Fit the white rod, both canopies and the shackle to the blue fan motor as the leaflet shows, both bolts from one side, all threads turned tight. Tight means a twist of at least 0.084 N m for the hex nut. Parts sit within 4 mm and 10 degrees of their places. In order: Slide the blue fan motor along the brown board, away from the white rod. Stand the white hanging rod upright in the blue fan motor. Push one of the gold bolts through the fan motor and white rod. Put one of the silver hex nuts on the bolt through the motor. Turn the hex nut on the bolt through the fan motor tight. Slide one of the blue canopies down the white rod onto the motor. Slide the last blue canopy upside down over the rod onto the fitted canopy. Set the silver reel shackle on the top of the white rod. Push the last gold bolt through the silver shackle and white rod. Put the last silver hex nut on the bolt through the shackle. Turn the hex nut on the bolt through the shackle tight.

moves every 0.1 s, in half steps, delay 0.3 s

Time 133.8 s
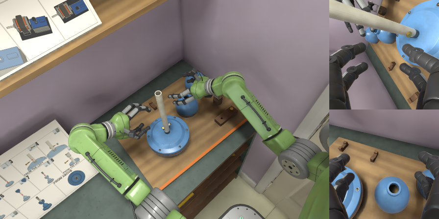C555 R493689406427549548553498585107t519438647i518562647m482562647r482438647e583679320 L457680367561553559481582446056t518536646i518464646m482464646r482536646e474669282

R538566470516524520500 L499460486536528543500
R534562468514520517500 L501460482533528542500
R526552472511514514500 L503456478535528544500
R518536481507508509500 L505454473536528546500
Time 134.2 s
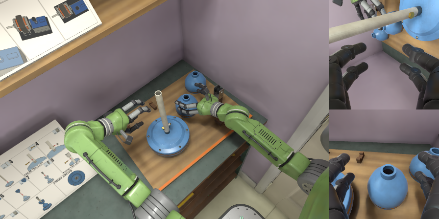C555 R501702403435529570573498569107t519438647i518562647m482562647r482438647e595686305 L455672366556554563444581481056t518536646i518464646m482464646r482536646e474670281

R511520491505504503500 L505452468534530547500
L509448460533532548500
L511446453530530548500
L512446447530530548500
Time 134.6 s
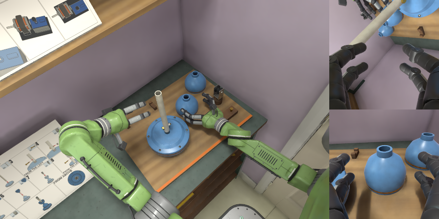C555 R507711398439518577578500562107t519438647i518562647m482562647r482438647e603693299 L456663361551555566419557514056t518536646i518464646m482464646r482536646e474670279

L515444442529532546500
L515446442525528541500
L511466463514518524500
hold
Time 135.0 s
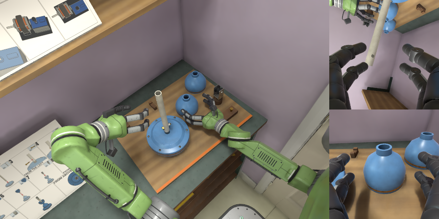C555 R507711398439517578579500562107t519438647i518562647m482562647r482438647e603694299 L457651351546557569412518544056t518536646i518464646m482464646r482536646e474669276

L503500500498502501500
hold
hold
hold
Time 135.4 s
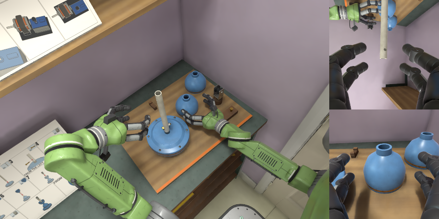C555 R507711398439517578579500562107t519438647i518562647m482562647r482438647e603694299 L459645344544557569416500554056t518536646i518464646m482464646r482536646e475666273

hold
hold
R503498498 L503500498
hold
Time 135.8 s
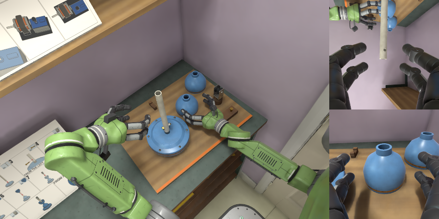C555 R507712398439518578579500562107t519438647i518562647m482562647r482438647e603694299 L459645344544558569416500554056t518536646i518464646m482464646r482536646e475666273

hold
hold
R490504513
R480508526498502501500
R476508531 L502498499
